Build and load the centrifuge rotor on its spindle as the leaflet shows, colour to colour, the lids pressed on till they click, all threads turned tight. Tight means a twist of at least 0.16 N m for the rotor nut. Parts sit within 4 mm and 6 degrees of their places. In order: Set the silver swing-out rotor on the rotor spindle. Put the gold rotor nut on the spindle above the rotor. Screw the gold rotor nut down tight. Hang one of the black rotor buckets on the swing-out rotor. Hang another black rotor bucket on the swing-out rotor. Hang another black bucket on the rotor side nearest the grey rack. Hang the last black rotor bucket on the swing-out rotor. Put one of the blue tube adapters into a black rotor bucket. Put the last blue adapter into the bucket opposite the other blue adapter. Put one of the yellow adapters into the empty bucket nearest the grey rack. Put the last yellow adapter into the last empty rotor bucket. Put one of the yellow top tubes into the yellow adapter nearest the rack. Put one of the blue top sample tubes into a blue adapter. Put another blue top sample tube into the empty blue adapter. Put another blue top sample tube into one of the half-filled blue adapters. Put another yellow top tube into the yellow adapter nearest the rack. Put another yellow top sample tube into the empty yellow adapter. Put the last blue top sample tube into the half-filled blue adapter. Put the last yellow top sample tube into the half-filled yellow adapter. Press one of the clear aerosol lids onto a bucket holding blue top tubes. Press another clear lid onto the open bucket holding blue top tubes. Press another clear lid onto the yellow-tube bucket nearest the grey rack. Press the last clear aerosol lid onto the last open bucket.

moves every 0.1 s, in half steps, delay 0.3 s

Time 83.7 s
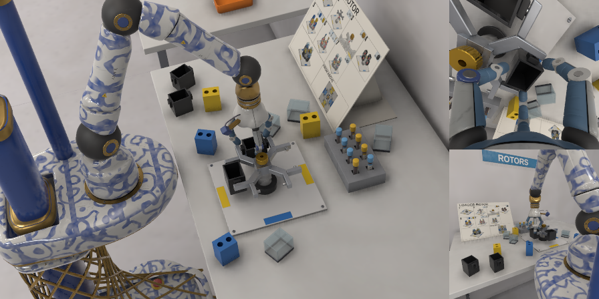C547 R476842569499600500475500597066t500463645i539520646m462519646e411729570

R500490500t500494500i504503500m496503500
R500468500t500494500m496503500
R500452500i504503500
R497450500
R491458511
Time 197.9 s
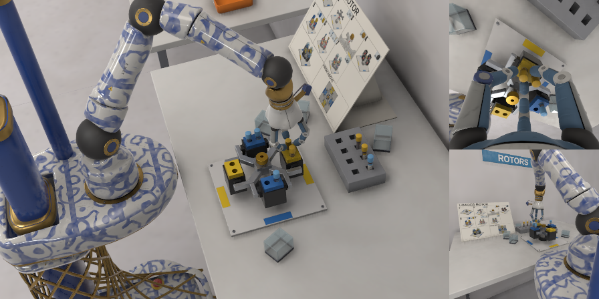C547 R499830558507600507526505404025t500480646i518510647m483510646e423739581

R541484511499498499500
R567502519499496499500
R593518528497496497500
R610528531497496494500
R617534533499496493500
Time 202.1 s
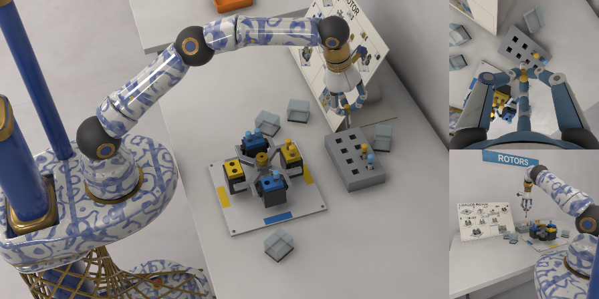C547 R532812566514599505535499406011t500486646i511506646m488507646e443755576

R381482459498496504500
R381484459497496506500e402436480
R381486459497496506500e400442468
R384492459497496506500e398448448
R405500463e415460440
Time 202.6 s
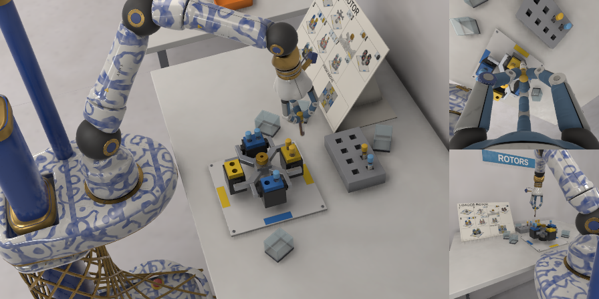C547 R501806555513599505538500407011t500486646i511506646m488507646e416733575

R427504473498498504500e434472439
R440506480498498504500e439476409
R438512479498498504500i492495496e438486347
R431526474500498503500
R430538473499498501500
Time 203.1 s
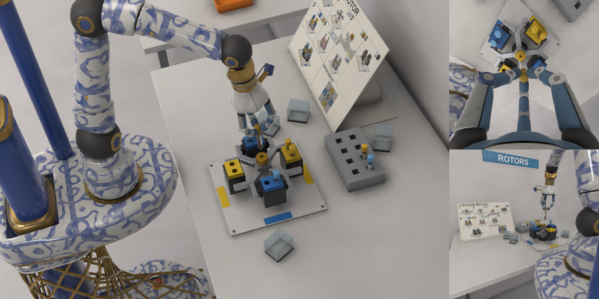C547 R479806547511599504540500408011t500486646i511506646m488507646e396723562

R449542484499498501500
R476538495
R493524498
hold
hold
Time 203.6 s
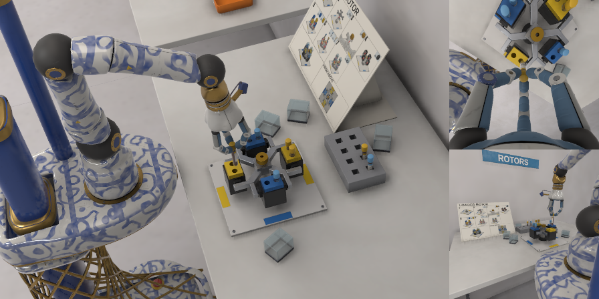C547 R464815542510599504542500409011t500486646i511506646m488507646e382723529

R500500500
hold
hold
hold
R500502500
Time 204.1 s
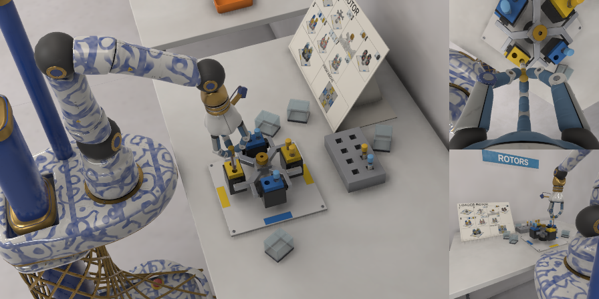C547 R463816542509599504542500409011t500486646i511506646m488507646e382723530

R500506500501500501500
R500510500
R501510501
R500512503
R500512500e507500502
R500510500e506500500
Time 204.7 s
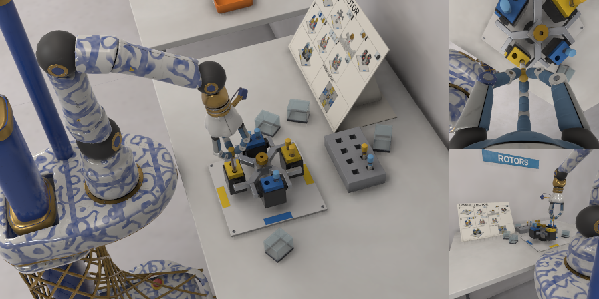C547 R463818542509600505542501409011t500486646i511506646m488507646e384723531

R500510500e506500503
R500510500
R500512500
R500512500
R500510500
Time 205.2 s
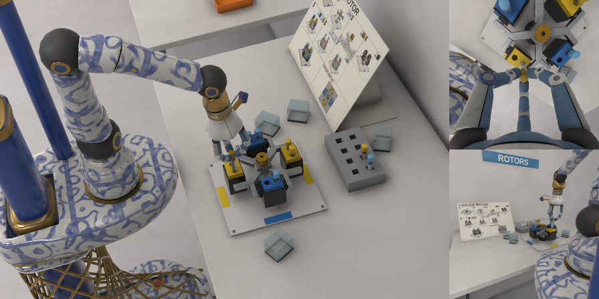C547 R463821542509600505542500409011t500486646i511506646m488507646e385723532

R500510500
R500512500
R500512500i493494496m510495494
R500510500
R500510500
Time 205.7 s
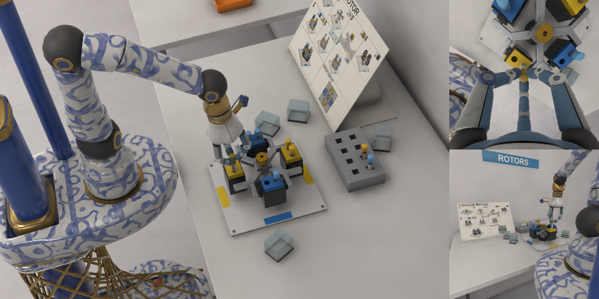C547 R463824542509599505542500409011t500486646i511506646m488507646e387722535

R500512500
R500512500
R500510500
R500510500
R500512500
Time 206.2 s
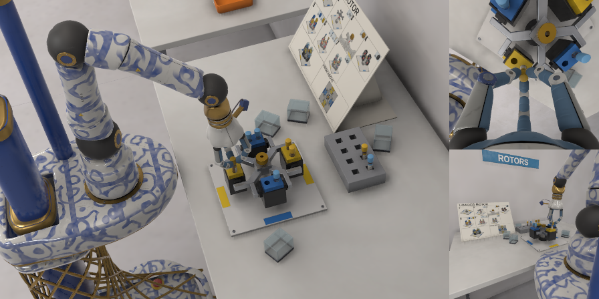C547 R463827542509599505542500409011t500486646i512505646m488507645e388722537

R500512500
R500512500
R500508500t500508496i492496496m508495495
R500504500
R500500500
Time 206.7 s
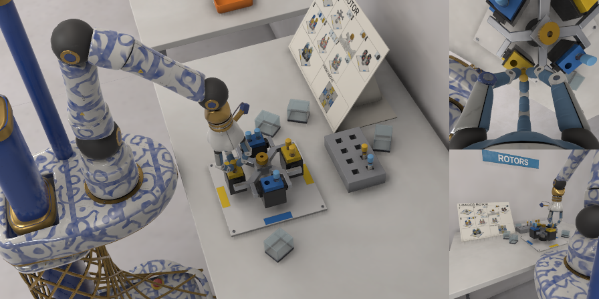C547 R463831542509599505541500409011t500486646i512505646m488507645e390722538

hold
hold
hold
hold
hold
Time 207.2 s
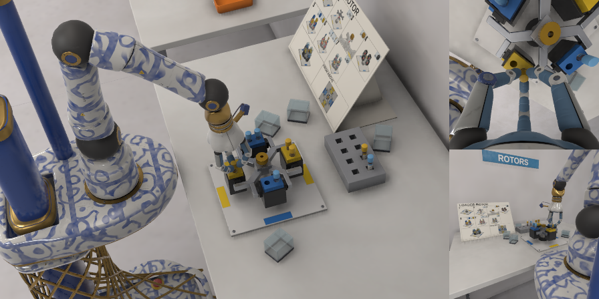C547 R463831542509599505542500409012t500486646i512506646m488507645e390722538

Rt500505498i495497498m506496497
Rt500501499i499499499m501499499
Rt500499500i501500500m499500500
Rt500498500i501501500m499501500
Rt500498500i502501500m498501500
Rt500498500i502501500m498501500
Rt500497500i502501500m497501500
Ri504503500
Rt500497501m498501501
R500496500m498501501
R499476499e487498507
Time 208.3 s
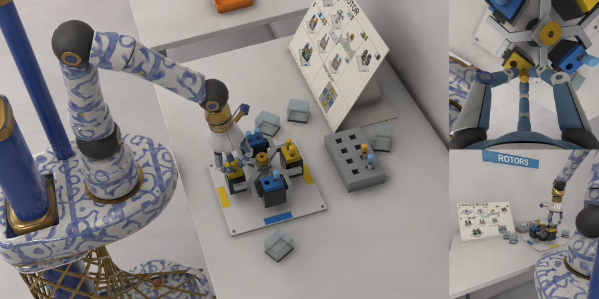C547 R463831542509599505542500409020t500481646i515508646m484509645e390722538

R499458499e476498501
R501456499500502500500e479500490
R513464502501504501500e493500498
R532476505501510501500e525496573
R556486507501516499500e557502650
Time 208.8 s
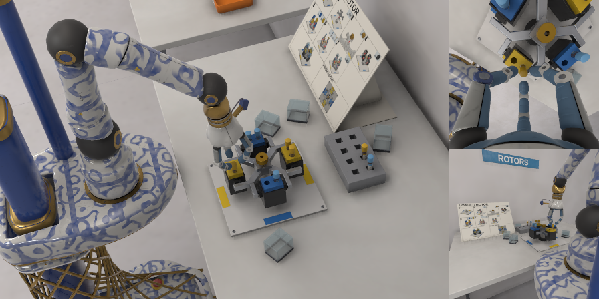C547 R463824542509599504541500409025t500480646i518510646m482510646e387722537

R583496512502522496500
R606508510503526494500
R620514510506530494500
R621514512507532493500
R623512513506532492500
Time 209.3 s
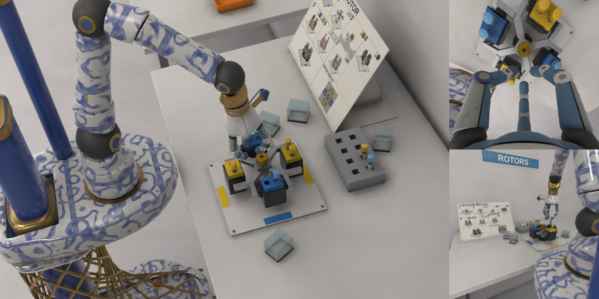C547 R481821544511599504526501403025t500480647i518510646m482510646e404726568

R621512512506532492500
R623512513506532492500
R623512513507532490500
R621514512507532490500
R621518512509532492500
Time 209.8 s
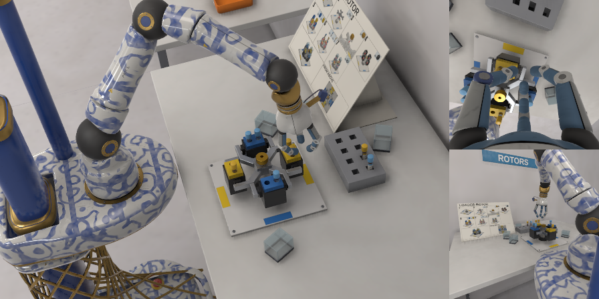C547 R514825547517598505497506400025t500480647i518510646m482510646e431743577

R613528512509530492500e574584477
R602540511507526490500e566584473
R573542508506518492500e546564476
R541540503503510494500
R517526500502506496500
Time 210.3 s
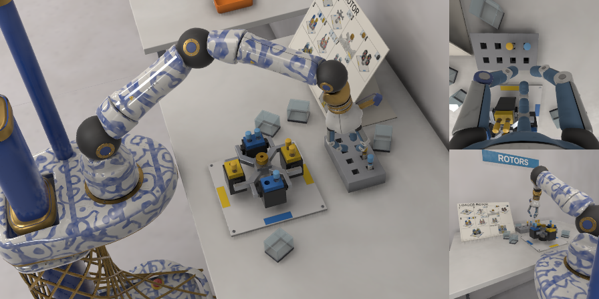C547 R541831550522597506473512404025t500480647i518510646m482510646e449761573

hold
hold
hold
hold
R500502500
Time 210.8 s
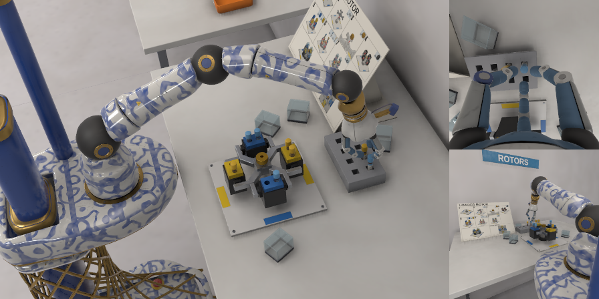C547 R549839551525597506467515407025t500480647i518510646m482510646e456772569

R503512500500500497500t500505500i497498500m504498500
R506524500
R507528502t500505500i497498500
R506526500501500499500t500505500i496498500m504498500
R503516500m504498500
Ri496498500
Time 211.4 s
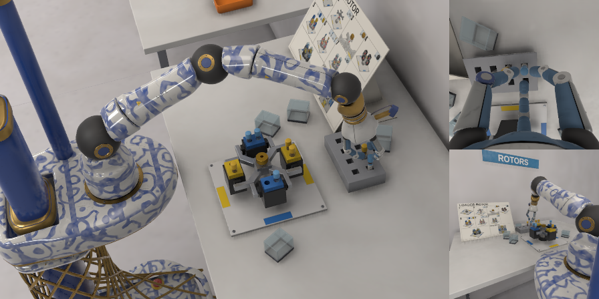C547 R550841551526596506467515407019t500483647i516509646m485509646e456772570

Rt500502498i497498498m503498498
Rt500506497i493496496m506496496
Rt500509495i489494493m510494493
Rm510495495
Ri490495495
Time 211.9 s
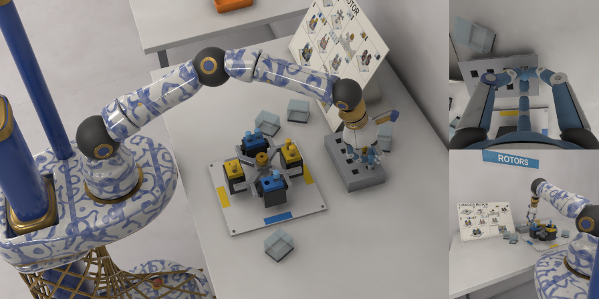C547 R551845552527596507467516407013t500486647i514508647m487507647e457774569

Ri491495495
hold
hold
R500478500
R499456501
R497444500
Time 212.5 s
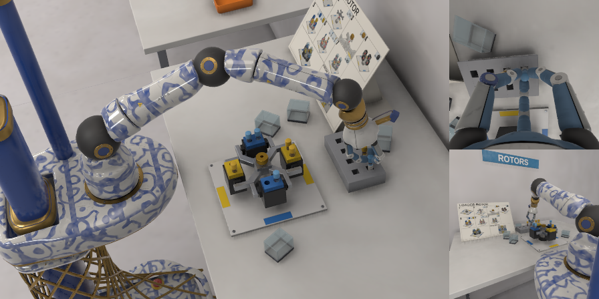C547 R551845552526596507467516407012t500487646i513507646m488507646e457774570

R494442500
R486442500
R473438501
R455440496499498501500
R438444490e455442526
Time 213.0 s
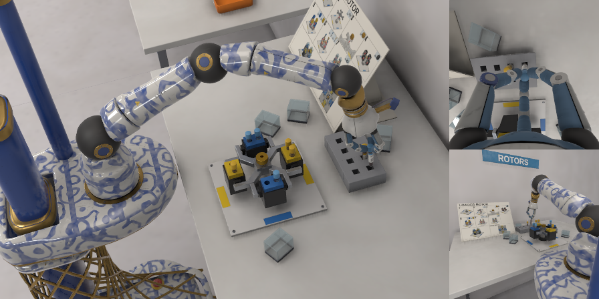C547 R550833552527596507467516407011t500488646i513507646m488507646e455770568

R418448481500498503500e443434527
R400452473500496506500
R392458467498496507500
R391464466498496507500
R389468464498496507500
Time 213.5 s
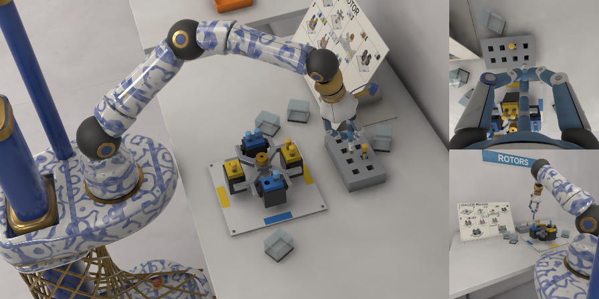C547 R534818549526596507468516406011t500488646i513507646m488507646e444755573

R388470463498496507500
R389474462498496507500e420448485
R389480462498494507500e419454478
R398490462498494507500
R409504462498496507500
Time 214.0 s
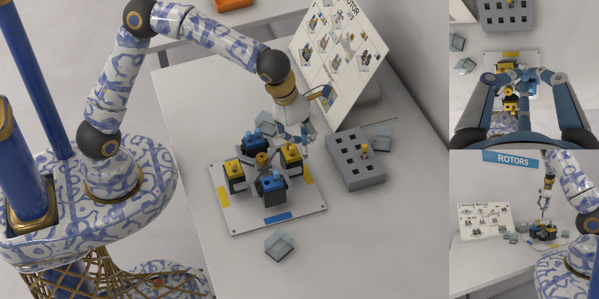C547 R505809540523597508472514405011t500488646i513507646m488507646e422735573

R439522470498498507500
R468536481500498506500t500507497i491494495m510494494
R495540489
R507536493
R509522497499500501500
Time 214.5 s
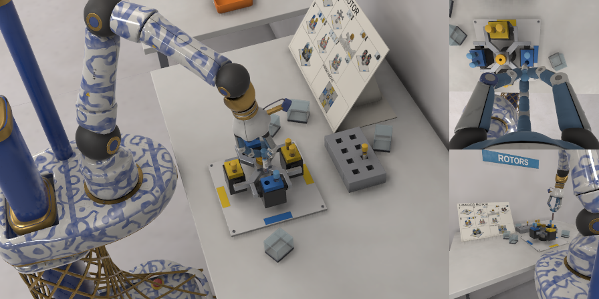C547 R483810531519598508475513404011t500488646i513507646m488507646e403726565

hold
hold
hold
hold
hold
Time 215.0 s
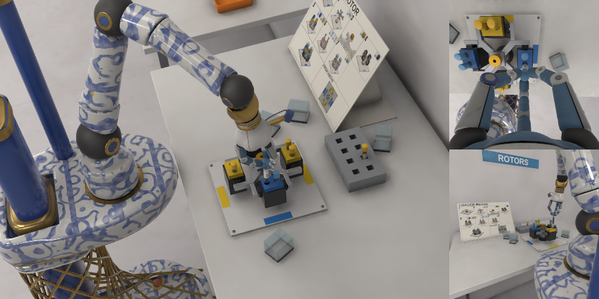C547 R484816530517598508475512404011t500487646i513507646m488507646e408727566

hold
hold
R500498500
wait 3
R501502501499500499500
R500506503499500496500
R499508501
R499510501
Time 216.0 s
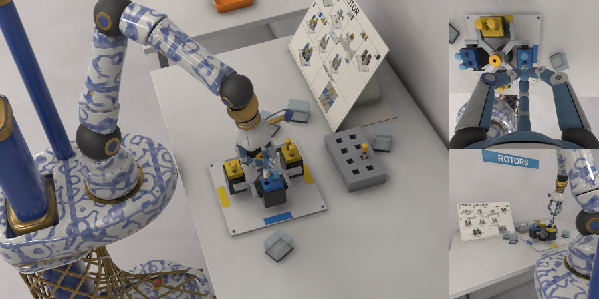C547 R484816530518598508475512404011t500487646i513507646m488507646e408727566

R500512500
R500512500
R500510500
R500510500
R500510500
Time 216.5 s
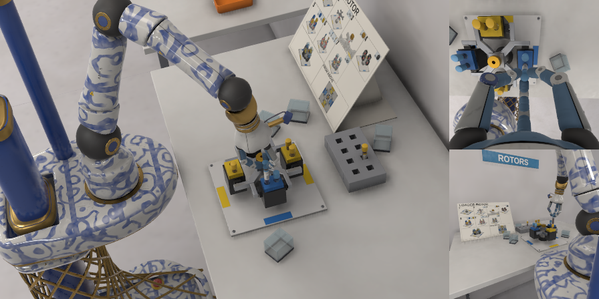C547 R484819530519598507475512404011t500487646i513507646m488507646e407727566

R500510500
R500510500
R500510500
R500510500
R500512500
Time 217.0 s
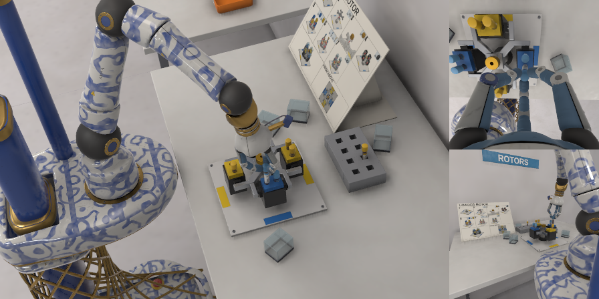C547 R484822530519598507475512404011t500487646i513507646m488507646e409728566

R500512500
R500510500
R500510500
R500510500
R500510500
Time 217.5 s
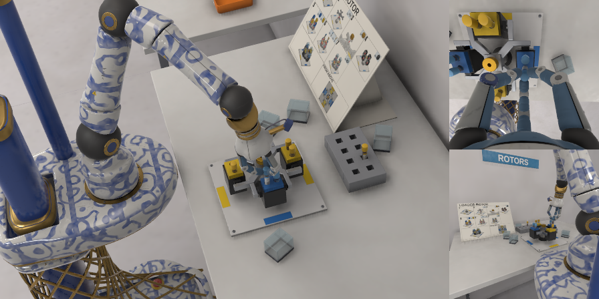C547 R484825530519598507475512404011t500487646i513507646m488507646e410728567

R499510499
R499512499
R500512500
R500510500m509494495
R500510500
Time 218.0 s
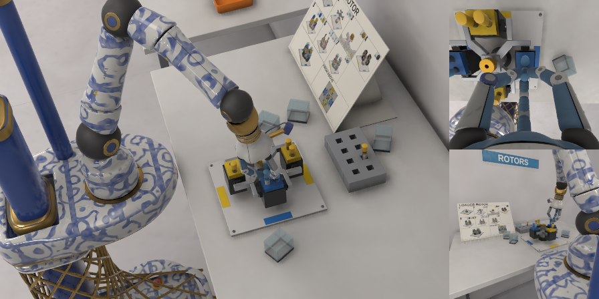C547 R483828530519598507475512404011t500487646i513507646m488507646e412729567

R500508500
hold
hold
Rt500506497i493496496m507496496
Rt500502499i498499499m502498499
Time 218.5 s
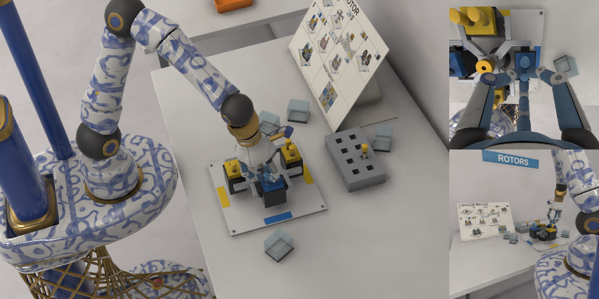C547 R483830530519598507475512404013t500487646i513507646m488507646e413730567

Rt500499500i501500500m499500500
Rt500499500i501501500m499501500
Rt500498500i501501500m498501500
Rt500498500i502501500m498501500
Rt500496500i504502500m496502500
Rt500495500i503502500m497502500
hold
R500496500
R497478500t500499500m499501500
R496460498i500500501m499501501
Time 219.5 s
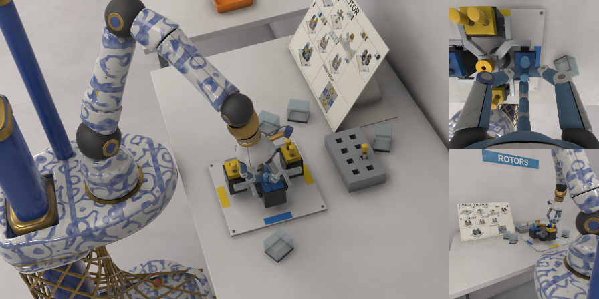C547 R484830530519598507475512404023t500481646i517510646m483509646e413730567

R500456500
R510464505500498500500
R534480515499494499500
R557494528497490497500e540522528
R582506540497486497500
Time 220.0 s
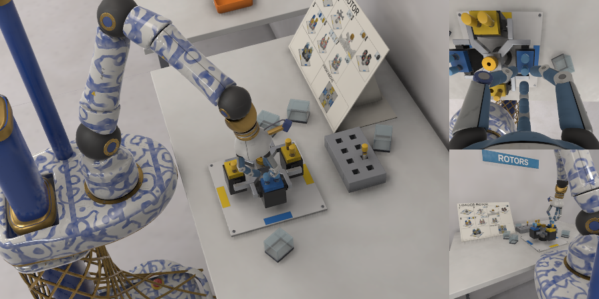C547 R483823530520598507475512404025t500479646i518510647m482510647e409728566

R599514549496482496500
R606520551496480496500
R606522551496480493500
R608522552496480493500
R608520552496480493500
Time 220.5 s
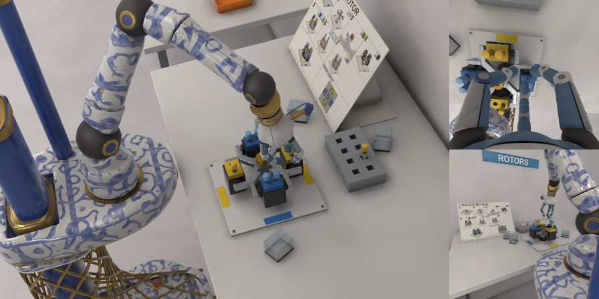C547 R503823540520598507487509401025t500479646i518510647m482510647e425737573

R609522551496480493500
R606524548496480493500
R598530545496482493500e561576497
R585536541496484493500
R557538528499488493500
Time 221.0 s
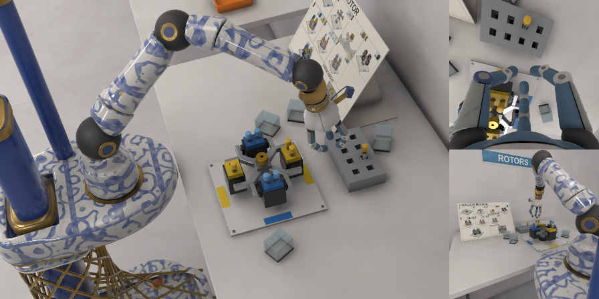C547 R531829553522597506506505400025t500479646i518510647m482510647e443754575

R529532514500494494500
R511518503
R504506502
hold
hold
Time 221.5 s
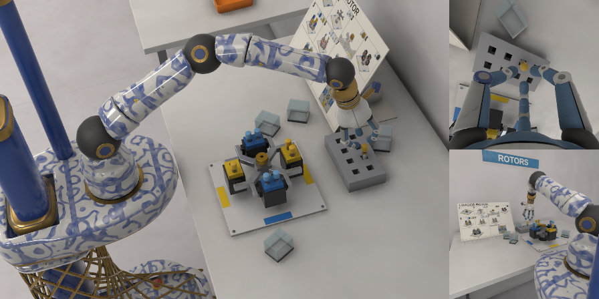C547 R547838561525597506517502401025t500479646i518510647m482510647e452767574

hold
R503516500t500504500i495497500m505497500
R507532502501498499500
R507536502t500504501i495497500m505497500
R506528500t500504500i496498499m505497499
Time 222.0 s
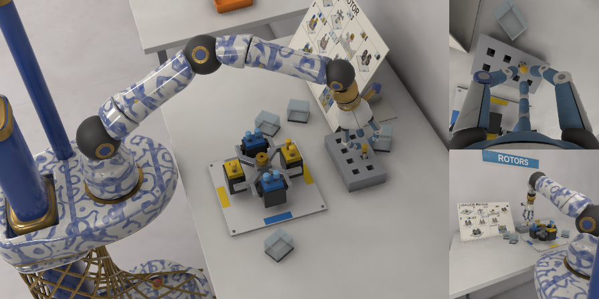C547 R547838561526596506517502401025t500479646i518510647m482510647e452767574

R503516500t500505500i497498500
Rt500503498i495497497m504497497
Rt500505497i491495495m508495496
Rt500507496i488493493m510494494
Rt500508496i489494494
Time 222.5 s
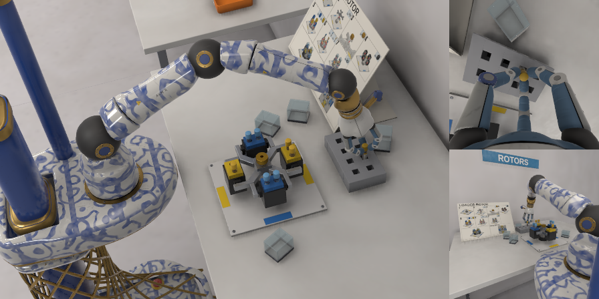C547 R549846561526596507517503402013t500485647i513507647m488507647e454770573

hold
hold
R500476500
R500448500
R499418499
R499400499
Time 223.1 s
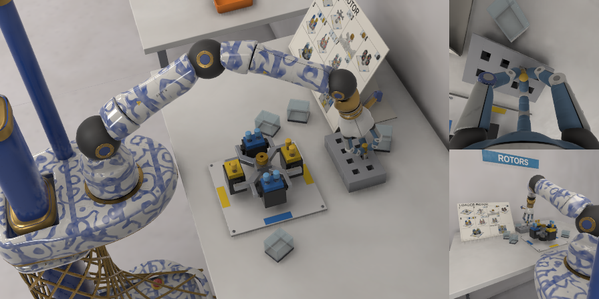C547 R549845561526596507517503402011t500485646i511506646m489506646e454770573

R493404498
R483418497
R455432493499500501500e461450515
R423442488499498501500e436426528
R394452484500496503500e416414527
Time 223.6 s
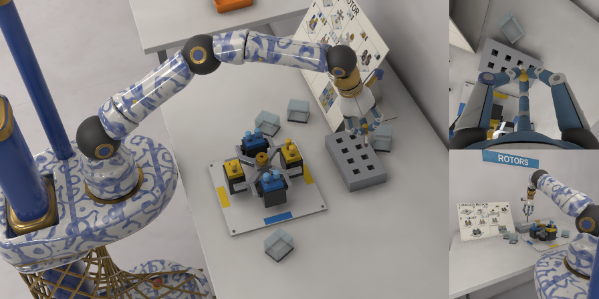C547 R548825561527596507518503402011t500485646i511506646m489506646e451764571

R382464480500496506500
R379472480500496506500
R377478481497496506500
R375482481497496506500
R373484480498496507500
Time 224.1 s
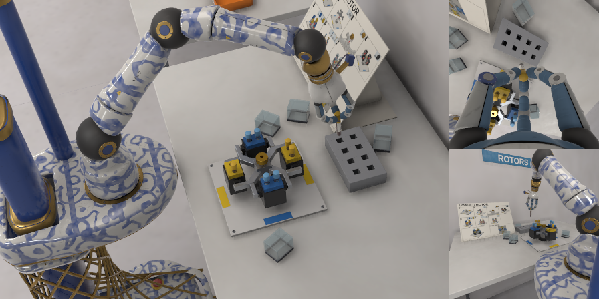C547 R524810557525596508520503402011t500485646i511506646m489506646e427740575

R373486480498496507500e386444443
R376490480e381450406
R393502483498498507500e397466350
R411512485498496507500e424492324
R423512485e438510350
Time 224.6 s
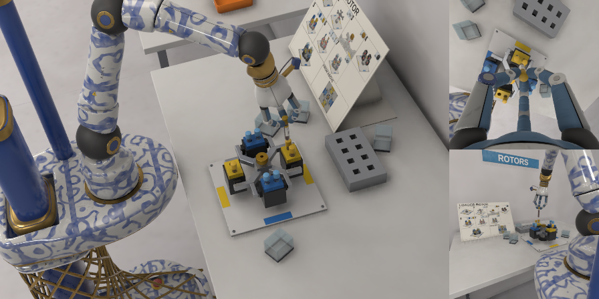C547 R491805552523597507523502403011t500485646i511506646m489506646e396723560

R421516487499498501500e436516395
R417534488500498503500e441518426
R439544491500498503500e463514461
R469542496e488506490
R490528501
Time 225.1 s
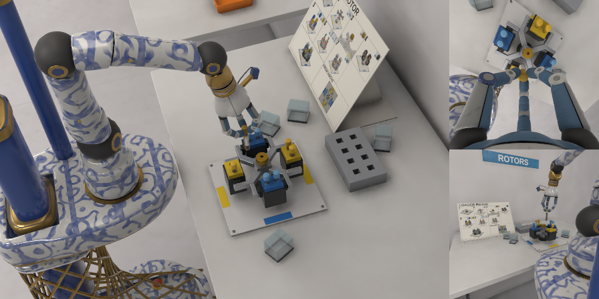C547 R470808548521598508525502403011t500485646i511506646m489506646e380724528

hold
hold
R500500500
hold
hold
